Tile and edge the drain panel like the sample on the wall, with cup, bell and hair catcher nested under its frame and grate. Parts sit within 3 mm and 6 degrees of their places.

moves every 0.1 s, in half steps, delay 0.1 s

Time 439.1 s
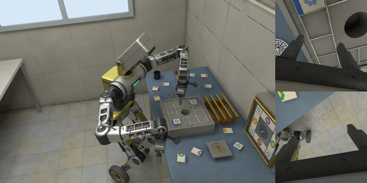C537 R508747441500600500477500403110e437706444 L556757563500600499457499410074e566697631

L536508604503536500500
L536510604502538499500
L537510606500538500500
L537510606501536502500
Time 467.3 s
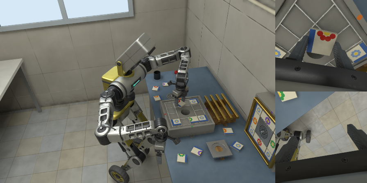C537 R509747441500600500477500403110e438707444 L549754548500600500580500560055e567694617

L476500460498538501500
L476502460498536501500
L476504457500536500500e496498450
L472506453500536500500e492496443
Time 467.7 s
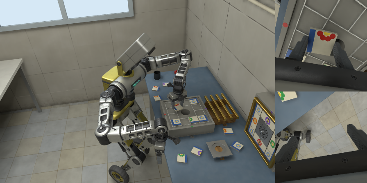C537 R509747441500600500477500403110e438707444 L544754539499600500594501535055e567695607

L471508451500532500500
L477514462500520500500
L485516473499508498500
L492510488497502500500
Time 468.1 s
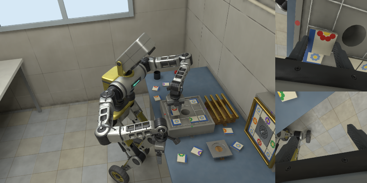C537 R509747441500600500477500403110e438707444 L538756529500600501599500513055e566695595

L497502497
L500500500500500500500
hold
hold
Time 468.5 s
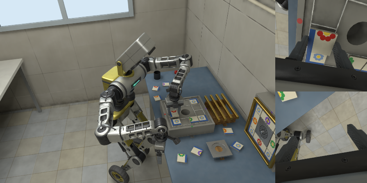C537 R509747441500600500477500403110e438707444 L537758527500600500599500512055e565696593

L501508502
L500516503
L498520501
L500518500
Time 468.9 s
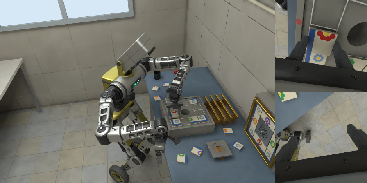C537 R509747441500600500477500403110e438707444 L537760528500600500599500512055e566698593

L500514500
L500508500
L500504500
hold
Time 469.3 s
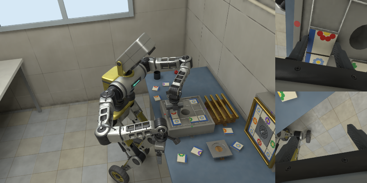C537 R509747441500600500477500403110e438707444 L537763528500600500599500512055e566699593

hold
L500500500500500500510
L500500500500500500507
hold
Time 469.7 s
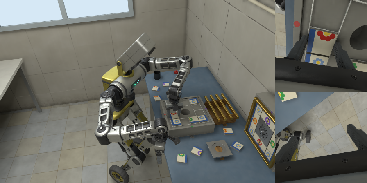C537 R509747441500600500477500403110e438707444 L537763528500600500599500512065e566699593

hold
R501500502500498500500 L500496500
R514500507500490500500 L503480503500498500500
R525502513500478500464 L509464508500494500466
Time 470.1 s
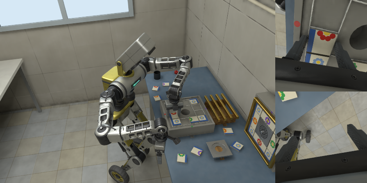C537 R509747441500600500479500402110e438707444 L537762528500600500599500512062e566699593

R532506515500470500500 L524458524500480500500
R532512515500464500500 L536462541500468500500e504474550
R533516516500462500500 L542468548501464502500
R532518515500462500500 L545474548501464502500
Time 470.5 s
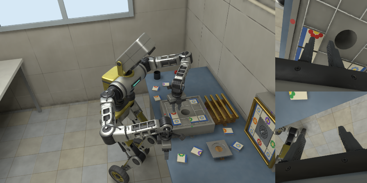C537 R516749444500600500503500400074e444707445 L543754534500600500596500529028e567695600

R532518515500464500500 L546480550500464500500
R530518516500464500500 L546484553500462500500
R530520516500462500500e528498508 L546486553500462500500
R529522515500462500500 L548486551502464499500
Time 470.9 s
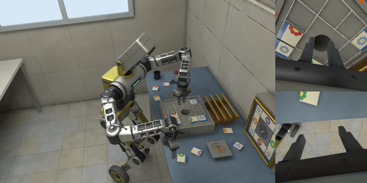C537 R523753448500600500531500405074e450709446 L553749545499600500584501555028e567693614

R527522513499464498500 L548488551502464499500e491492556
R529524515499464498500 L548490551500462500500
R527524513500462500500 L549490553500462500500
R527524513500462500500 L549492553501464502500
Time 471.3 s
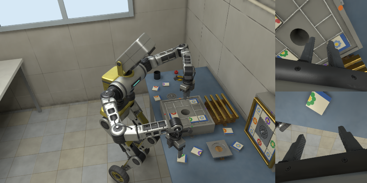C537 R529758451500600500556500417074e456710447 L564747556500600500565501576028e566693627

R526524512500464500500 L549492553500464500500
R525526513500464500500 L549492553502464499500
R523528511500462500500 L549494553502462499500
R522530510502462499500 L548496551500462500500
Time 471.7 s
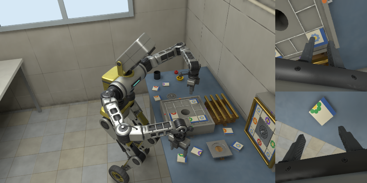C537 R535765454500600500580500439074e463713450 L576745569500600500538500592028e562696640

R519532510502462499500 L548498551500464500500e485504534
R519532510500462500500 L545500548502468499500e487502527
R517534507499464498500 L536504538502478499500e490506522
R512536505499466498500 L524506527500490500500e493506514
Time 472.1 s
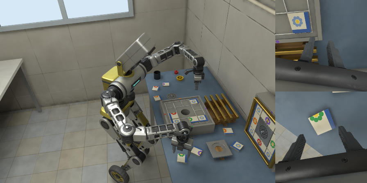C537 R539771455500600500592500461074e466715452 L585745579500600500517500599028e560696646

R508534503500474500500 L512504514
R504530505500482500500
R501518502
hold
